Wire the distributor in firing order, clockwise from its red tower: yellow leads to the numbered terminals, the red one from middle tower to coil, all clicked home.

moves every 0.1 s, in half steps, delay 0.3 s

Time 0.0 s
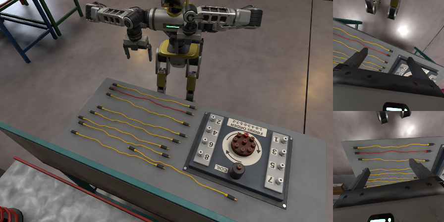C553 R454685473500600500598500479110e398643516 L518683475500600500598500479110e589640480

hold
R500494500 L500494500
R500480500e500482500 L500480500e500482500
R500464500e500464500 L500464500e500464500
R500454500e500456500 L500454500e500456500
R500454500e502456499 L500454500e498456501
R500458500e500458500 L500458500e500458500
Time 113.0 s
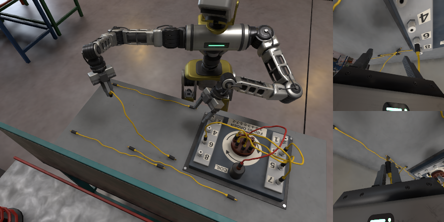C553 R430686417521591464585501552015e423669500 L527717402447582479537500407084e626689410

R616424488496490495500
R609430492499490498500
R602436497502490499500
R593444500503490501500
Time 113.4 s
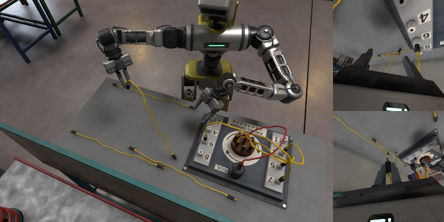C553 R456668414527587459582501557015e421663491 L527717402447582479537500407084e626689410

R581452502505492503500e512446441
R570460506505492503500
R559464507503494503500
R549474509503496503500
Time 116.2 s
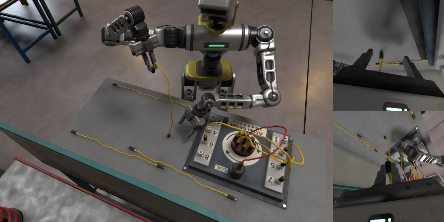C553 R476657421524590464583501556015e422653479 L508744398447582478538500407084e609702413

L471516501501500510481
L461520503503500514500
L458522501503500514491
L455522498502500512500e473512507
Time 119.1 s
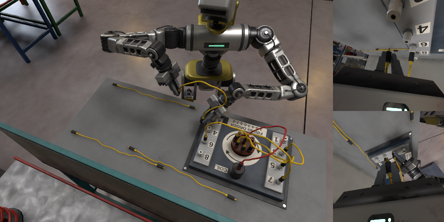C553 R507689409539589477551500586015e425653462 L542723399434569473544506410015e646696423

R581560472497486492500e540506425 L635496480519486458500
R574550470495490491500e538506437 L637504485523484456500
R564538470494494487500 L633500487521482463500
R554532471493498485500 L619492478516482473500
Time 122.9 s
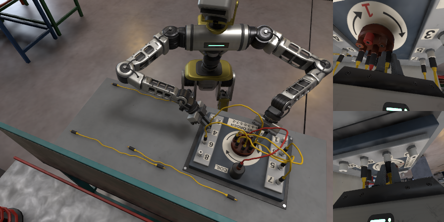C553 R541732395561575473539501592015e442672434 L590730368463584459573499432015e666682436

hold
hold
R500498500500500500510 L500500500500500500510
R500500500500500500506 L500500500500500500506
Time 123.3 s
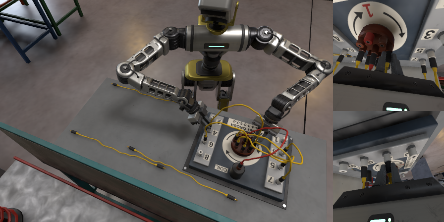C553 R541732395560576474539501592015e443672433 L590730368464584460573499432015e666682436

hold
R496500501
R491490503 L503494503
R482476508 L509482508
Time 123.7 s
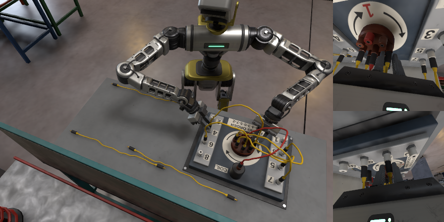C553 R541732395560576474539501592021e443672433 L590730368464584460573500432021e666682436

R463456515 L517462518e516474516
R444440521501500502500 L520446527500502500500
R427434523503500508500 L523432537
R415446518505500515500 L524420545501506497500
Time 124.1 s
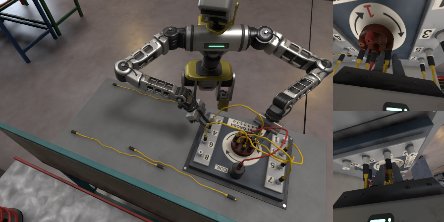C553 R536726396559576474539501592021e438668438 L592725370464584460573499432021e668679437

R404480503511500526500 L515414556505512496500
R393516490517500538500e493478517 L499414566506518494500
R385536478523500549500e504480492 L474418574508526491500
R378540470525498555500e516478473 L452424582509530490500
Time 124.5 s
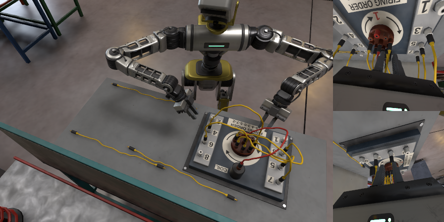C553 R518716400550583477540502592021e430662451 L596708380463585463570499429021e673672444

R373536467526496559500 L429436583511530488500
R372530465525496561500 L411452579510526486500e441474408
R373528463524498564500 L397466569507518489500
R375530460524500564503 L389482559506510492512
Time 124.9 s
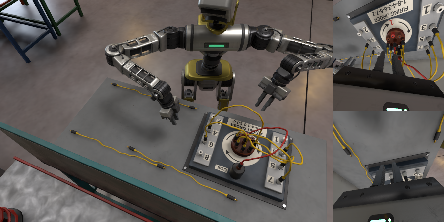C553 R488724393509600496537500593021e432657447 L584690400464590477552499415021e669667437

R377532461526502563500 L387498547
R378530463526506563503 L386510539502504499519
R382528468525510561500 L386524530497504505500e394494443
R392528473523512556503e565534444 L385538522496502512513e401508458
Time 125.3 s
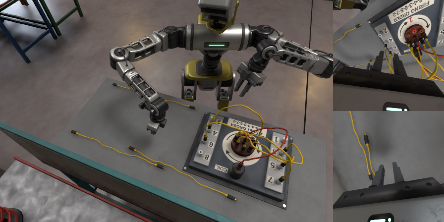C553 R465729386469594513537500593024e441656435 L563687411468593482546499411033e648660415

R417532480517510543500e559538455 L387556509494500519500e414528470
R447534486512506528503 L396568497491496522512
R472534493506502517500 L416572488488492521500
R490530497501500508503 L437566481489488518513
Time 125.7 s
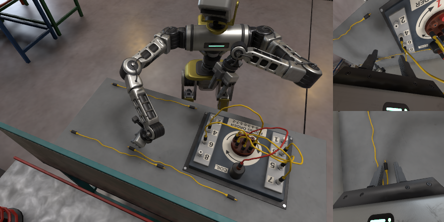C553 R441737380437571532546500589033e454663423 L535697416460589479546499411071e626662405

R497522499 L458550483494490515500
R499512498 L477532487497492510500
R500506500 L491516492
L499506496
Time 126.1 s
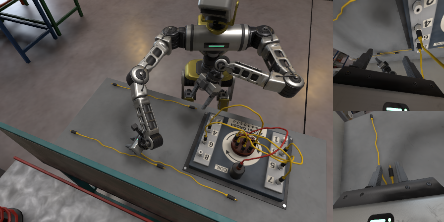C553 R438742380434567534546500589036e458669421 L523709413452583471552500414084e616672404

R500500500
hold
R500502500500500500494
R500514500
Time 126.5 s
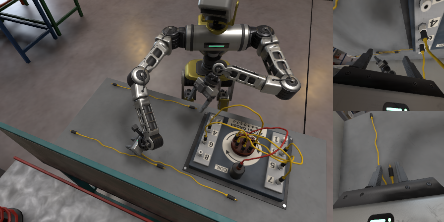C553 R438743379434567534546501589036e458669421 L522711412451582469553500415084e616674404

R500528500502500499500
R501538497
R499540498
R500538500500502500500
R500536500
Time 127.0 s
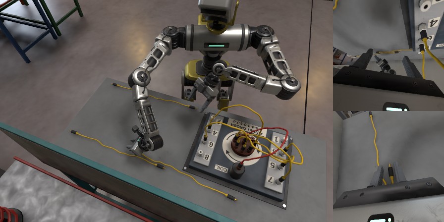C553 R438748379434567534546500589030e460673420 L522711412451582469553500415084e616674404

R500528500
R500518500
R500508500
R500502500500500500470
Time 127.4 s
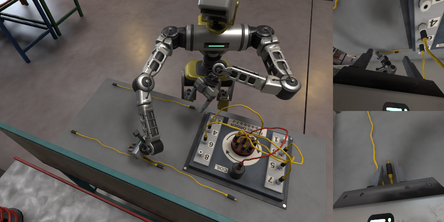C553 R438755379434567535547499588030e464679419 L522711412451582469553500415084e616674404

hold
hold
hold
R500498500
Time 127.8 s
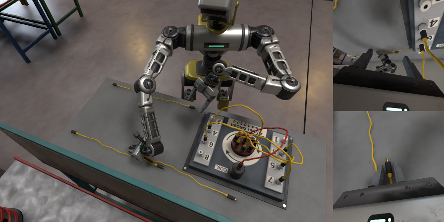C553 R438757379434567535547500588015e464680419 L522711412451582469553500415084e616674404

R500486500
R496470501499500496500
R485446505494502489500
R472426512490506482500
R460408518485508474500
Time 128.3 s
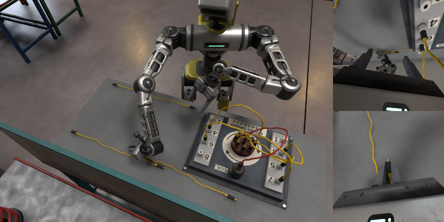C553 R438754379435568535547499588015e462677420 L522711412451582469553500415084e616674404

R455398522482510466500
R455392524478510461500
R457392523475510458500
R469390525472510455500
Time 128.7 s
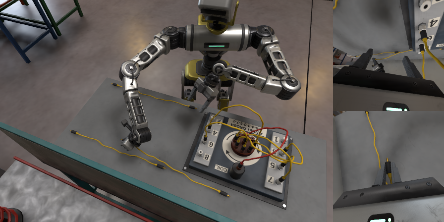C553 R429731383455585528552500585015e443662432 L522711412451582469553500415084e616674404

R481388525469510453500
R500386525467508452500
R518384528464508451500
R536386532464508451500
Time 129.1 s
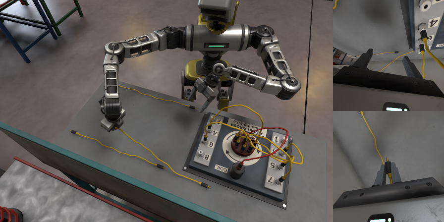C553 R423706389489599508558500581015e429655454 L522711412451582469553500415084e616674404

R553390539465510453500
R568398545470514462500
R578406550475516469500
R584418554482518477500
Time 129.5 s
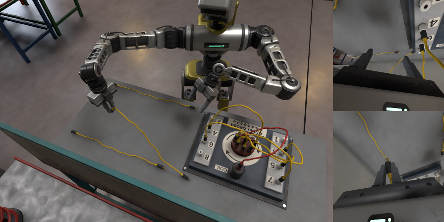C553 R432681397523595480564500577015e423656472 L522711412451582469553500415084e616674404

R586428560489520485500
R584440560495522491500
R583452558499522496500
R579464553499520498500
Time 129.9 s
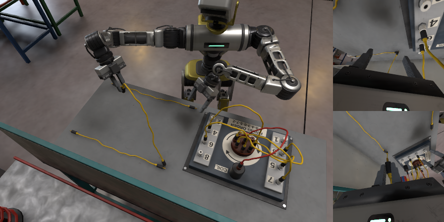C553 R448665408533588465573500569015e421660484 L522711412451582469553500415084e616674404

R576474548502518499500
R572482543504514501500 L496508499
R567488536504512501500 L490518495
R561496530504512501500e504474486 L482532489
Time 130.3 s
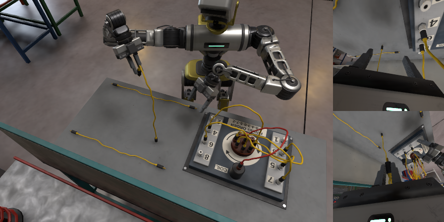C553 R467656422527587459583500556015e421659486 L522711412451582469553500415084e616674404

R556500528503510501500 L475548487
R548502522502508499500 L468562481501498497500
R540504518502506499500 L464572476
R528504514 L463578472500500500500
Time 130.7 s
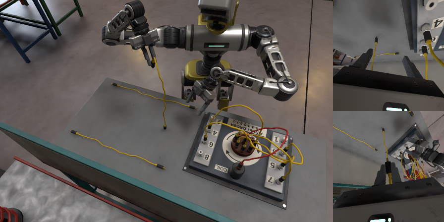C553 R480655429523588459588500548015e422654482 L517720410452582469553500415084e613678404

R522504509500502500500 L465576472e478536510
R517502507 L470566474499502503500e480526509
R512502504 L477554476
L486536484
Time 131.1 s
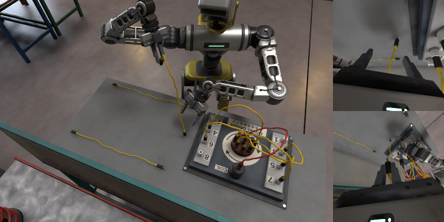C553 R486656431521588459589500546015e423650480 L509736404452583470554500416084e607687406

L490522491
R500500500 L496510495
hold
R500500500500502500500
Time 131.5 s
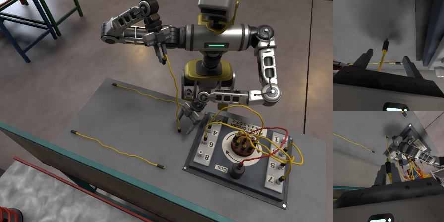C553 R488656432522588459589500546015e423649480 L506744400452582470553500415084e604690408

hold
R500500500500500500500
hold
hold
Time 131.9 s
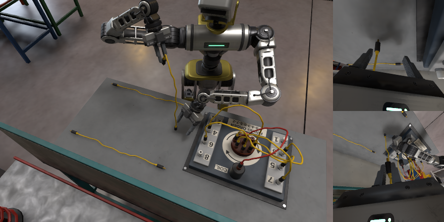C553 R488656432521588459589500545015e423649480 L506744400452582470553500415084e604691408

hold
L506492504501500497500
L513484508503500497500
L516480509503500495500
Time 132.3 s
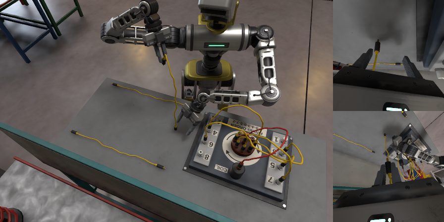C553 R488656432521588459589500545015e423649480 L506744400452582470553500415084e604691408

L516480509504500494500
L516480509504500494500
L516482509503500495500
L511486509503500495500
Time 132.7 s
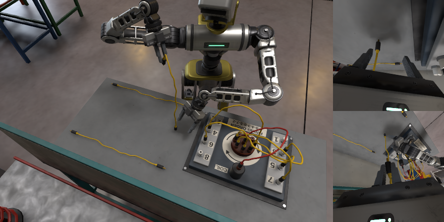C553 R488656432521588459589500545015e423649480 L510739403455585472553500415084e606688407

L506490504
hold
hold
L500500500
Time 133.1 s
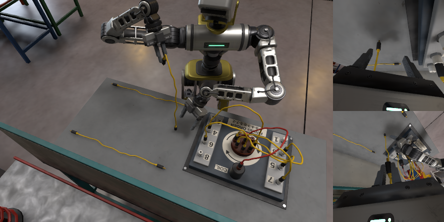C553 R488656432521588459589500545015e423649480 L512736404457586473553500415084e606686406

hold
L499502503500500500490
L492514507501500502500
L486530513502500506491
L478538516503500508500
L474542517501500510491
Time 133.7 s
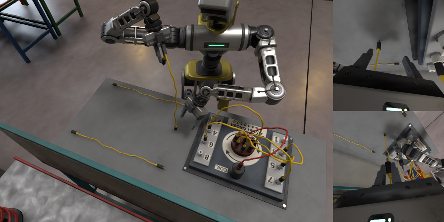C553 R488656432521588459589500545015e423649480 L512737404457586473553500415074e606686406

L470542512501500508500
L468540506503500508491
L468532500502500506500e477516508
L470524493499500504491
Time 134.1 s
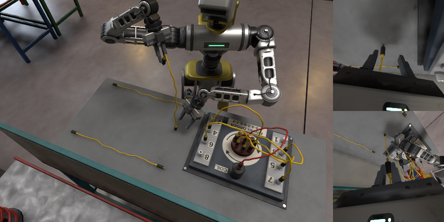C553 R488656432521589459589500545015e423649480 L507746408452584474553505415056e603694409

L475512489
L485506492500500500494
L492502496
L497500499500500500468
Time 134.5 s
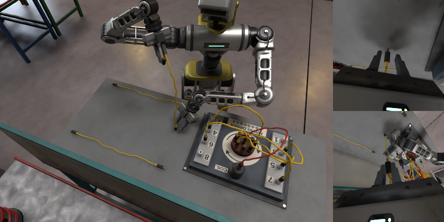C553 R488656432521589459589500545015e423649479 L500752407449582475553507415038e598697411

L500500500
hold
hold
hold
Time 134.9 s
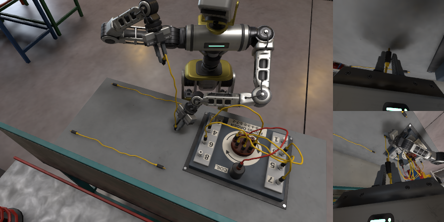C553 R488656432521588459589500545015e423649479 L498752406449582475553507415015e597697411

hold
R492508503505496503500 L500492500
R484518503510490505500 L500478500
R478536493513480508500 L504454501501502497500
R478552480513474508500 L513432502503506497500
R488558464506476506500 L529412505504512492500e523440475
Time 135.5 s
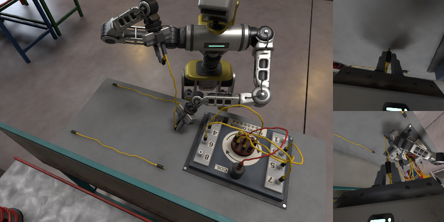C553 R486657432521590462588500547015e422651480 L498751406449582475553507415015e597696410

R502556451500480500500 L543398509504516488500e531424473
R512548447495484497500 L553392512506520485500
R516542448494486496500 L558394514508522485500
R519540449494488496500 L562396515507522483500
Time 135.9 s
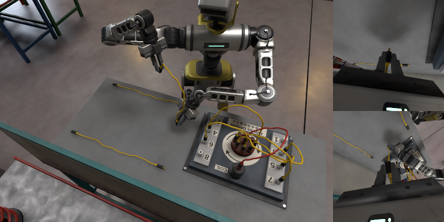C553 R483668426523593472578500562015e422654480 L503735407451585480548507412015e602684405

R521540449494490496500 L566398515505522484500
R524542447494490496500 L571400516505522484500
R527544442494490496500 L575404517504520482500
R533548434494488496500 L584410516502516482500
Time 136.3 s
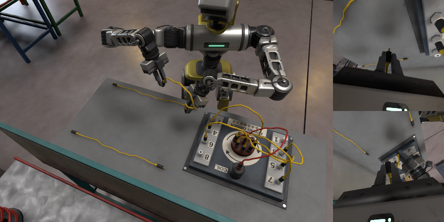C553 R487678415529592472571499570015e422655475 L516711410459591491534506406015e610669403

R537554428494488496500e515490444 L593420513502512487500e560450514
R546556423494488494500e521490436 L606440508501506491500e586468522
R551554419494490494500e526496428 L615462503499500498500
R551548426494494494500e527502432 L618488494498498507500
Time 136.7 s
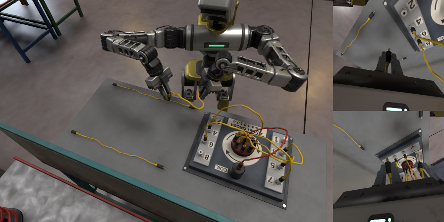C553 R493689401534589471565500576015e425654465 L533691414469595498521504402015e621657404

R550538435493496492500e528504440 L617508484496496512500
R548530443493498492500 L612520477495492516500
R547526450496500493500 L608530470494490519500
R547524452495502491500 L600540460494488519500
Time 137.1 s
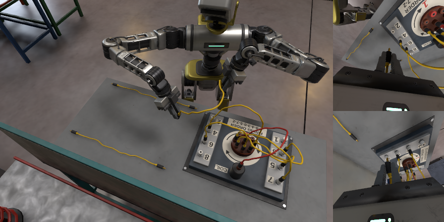C553 R504701384541586470559500581015e431654450 L558684413467594496521503402015e648659415

R547524452493502492500 L592546448492486520500
R547524452493502492500 L573552429493482517500
R548526456493504492500 L552558411493476511500
R542530461493504492500 L525564399494472506500
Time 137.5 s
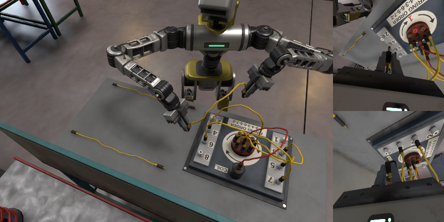C553 R516707372546582466559500581015e437656439 L584693404453587487530502404015e671668441

R532534470496502493500e526516472 L504568399496472501500
R521540480497502497500e519512481 L493572422497478499500
R513544487497502499500 L489570449497486499500e483520474
R507534496 L492554475e489510485
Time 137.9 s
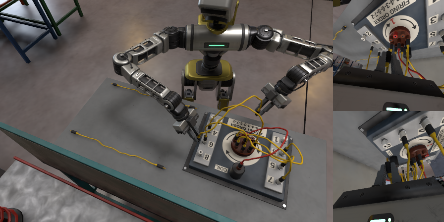C553 R525714363550578462561500579015e444660431 L591707383451584475547501412015e672673443

R502522499 L496534493500498500500e494508494
R498512501 L498518501e497506499
Le501506502
R500500500
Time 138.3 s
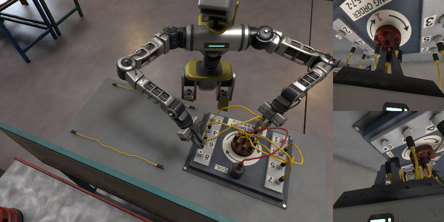C553 R527721362550577461561500579015e446663429 L590718376454584471552500415015e670677439

hold
hold
hold
R499510498499500498500 L500510500497500499500
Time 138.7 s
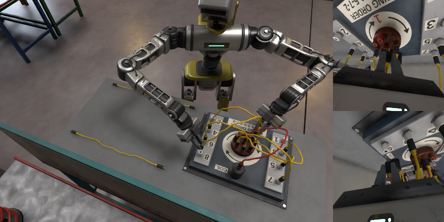C553 R527722362550577461561500579015e446663429 L590720376454584471553500415015e669678440

R499522498 L503522501496498499500
R499528498499500498500 L503526501
R502524499 L501524502
R500522500 L500522500
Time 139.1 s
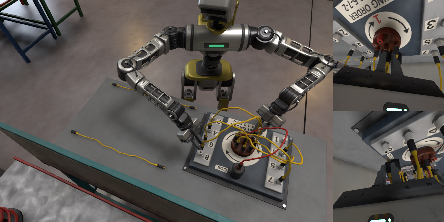C553 R527725361551576461561500579015e446664429 L590722376454583470553498415015e670678440

R500520500 L500520500
R500512500 L501512502
L500506500
hold
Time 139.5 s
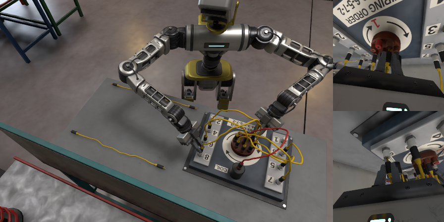C553 R527729361552576460561500579015e447667429 L590727377454583469553498415015e670680441

hold
R500516500 L500516500
R500526500 L500526500
R500530500 L500532500
R500532500 L500534500
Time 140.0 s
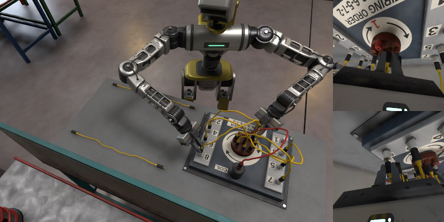C553 R527730361552576460561500579015e447668429 L590727377454583469553498415015e670680441

R501534497 L500534500
hold
R501518497 L500520500
R502506499 L500508500
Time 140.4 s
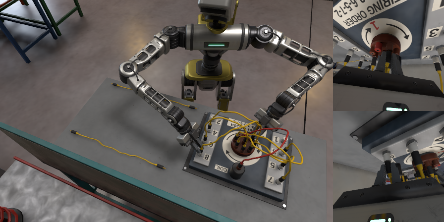C553 R527732361552575459561500579015e447669429 L590729377453582467554497416015e670681442

R502500499 L500502500
R501496497 L500498500
L500496500
hold
